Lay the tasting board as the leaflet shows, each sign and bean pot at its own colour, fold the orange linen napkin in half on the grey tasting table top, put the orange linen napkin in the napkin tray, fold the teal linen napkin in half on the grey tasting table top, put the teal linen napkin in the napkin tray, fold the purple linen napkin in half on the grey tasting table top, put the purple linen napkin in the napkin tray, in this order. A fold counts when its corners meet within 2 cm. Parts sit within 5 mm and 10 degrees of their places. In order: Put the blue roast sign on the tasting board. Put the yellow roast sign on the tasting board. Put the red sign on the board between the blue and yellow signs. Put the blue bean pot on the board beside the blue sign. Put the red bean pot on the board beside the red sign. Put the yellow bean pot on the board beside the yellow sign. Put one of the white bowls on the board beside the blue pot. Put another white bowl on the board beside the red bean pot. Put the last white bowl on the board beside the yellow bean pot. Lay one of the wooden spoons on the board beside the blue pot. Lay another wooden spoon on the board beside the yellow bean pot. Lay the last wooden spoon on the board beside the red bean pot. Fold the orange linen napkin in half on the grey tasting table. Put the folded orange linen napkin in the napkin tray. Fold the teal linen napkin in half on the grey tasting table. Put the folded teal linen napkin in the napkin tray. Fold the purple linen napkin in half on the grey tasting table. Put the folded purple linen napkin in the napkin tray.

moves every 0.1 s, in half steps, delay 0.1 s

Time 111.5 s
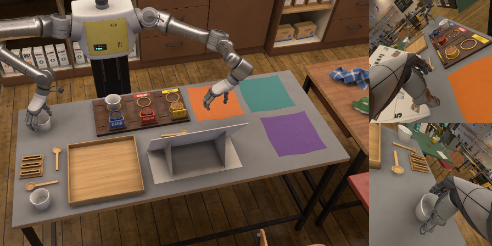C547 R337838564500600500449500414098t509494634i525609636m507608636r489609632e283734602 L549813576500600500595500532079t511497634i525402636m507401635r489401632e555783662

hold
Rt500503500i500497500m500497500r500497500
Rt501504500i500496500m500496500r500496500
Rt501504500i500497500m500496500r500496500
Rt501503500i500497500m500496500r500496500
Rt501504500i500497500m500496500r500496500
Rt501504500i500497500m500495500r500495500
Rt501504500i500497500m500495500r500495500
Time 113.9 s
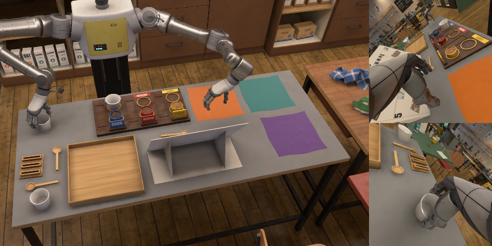C547 R337838564500600500449500414067t511506634i525588635m506591636r489585632e283734602 L549813576500600500595500532079t511497634i525402636m507401635r489401632e555783662

Rt501525498i499487499m500493499
Rt501523498
Rt501524497i499484498m500491499r500496499
Rt501524497
Rt501524497m500492499
Rt501525497
R501492502t501525497i499485498
R501486502t501525497
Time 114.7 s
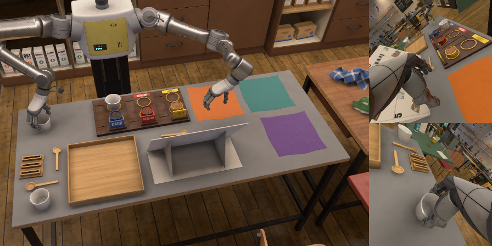C547 R337838564500600500448500414063t512509634i525587635m507589635r489584631e283735602 L549813576500600500595500532079t511497634i525402636m507401635r489401632e555783662

R502474503t501525497
R504458502t501525497
R508442504t501525497
R511432504t501525497
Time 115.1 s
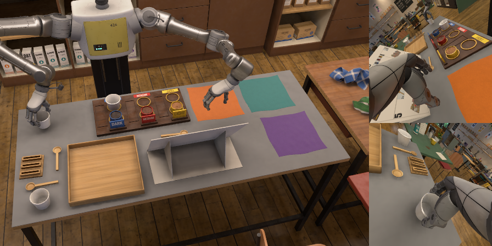C547 R337831564500600500448500414063t512509634i525587635m507589635r489584631e281733605 L549813576500600500595500532079t511497634i525402636m507401635r489401632e555783662

R520428507500502500500t500525497
R536428511t500525497
R556440518501504502500t500525497e545462469
R575460524501506502500t500525497e573458444
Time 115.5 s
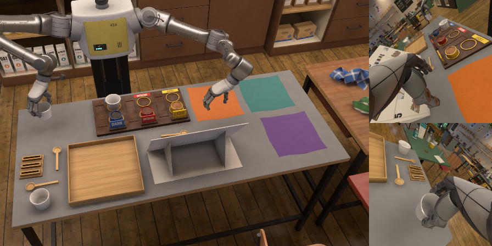C547 R343817566500600499447500415063t512509634i525587635m507589635r489584631e281728608 L549813576500600500595500532079t511497634i525402636m507401635r489401632e555783662

R589476529500506500500t500525497e596462429
R595490531500508500500t500525497
R597496533500508500500t500525497
R597500533502508499500t500525497
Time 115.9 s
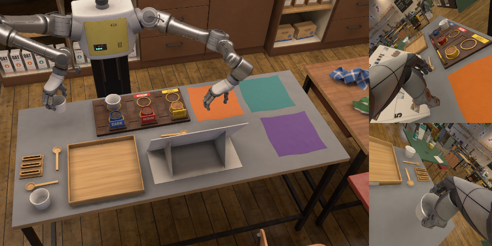C547 R360812571500600499443499418063t512509634i525587635m507589635r489584631e299720595 L549813576500600500595500532079t511497634i525402636m507401635r489401632e555783662

R597498533502506499500t500525497e624490443
R597498533502506499500t500525497e625490454
R595498534500508500500t500525497e627494463
R594498533500508500500t500525497e621500472
